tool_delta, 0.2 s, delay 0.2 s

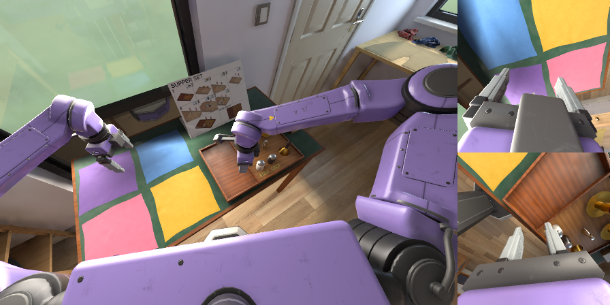R 53 514 271, 0 100 0, 3 0 100, 44. L -383 479 281, 0 100 0, 5 0 -100, 94. Base. Head -8 58. Camera 706, 0 85 53, 100 0 0

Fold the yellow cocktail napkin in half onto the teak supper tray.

R500500512 L500500512 B500500500
